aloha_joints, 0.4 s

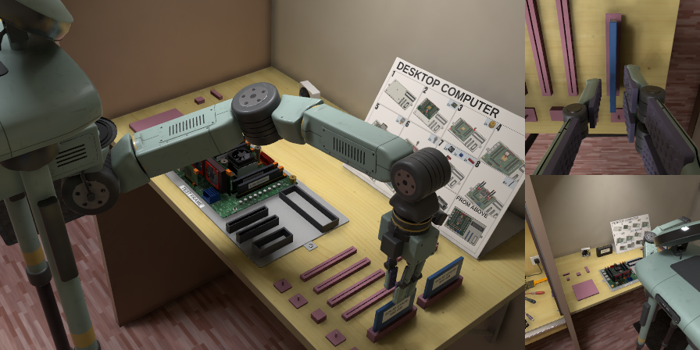R joints 23 110 92 65 71 97 -88, 566 -518 963, 0 1 -100, 0 -100 -1, 20. Torso joints 619. Base. Camera -71 -976 1761, 48 65 -60, 80 -59 0
[0.397, 1.919, 1.612, 1.140, 1.233, 1.686, -1.543, 0.17, 0.619, 0.000, 0.000, 0.000]

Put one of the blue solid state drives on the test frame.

[0.389, 1.909, 1.616, 1.153, 1.244, 1.667, -1.544, 0.17, 0.619, 0.000, 0.000, 0.000]
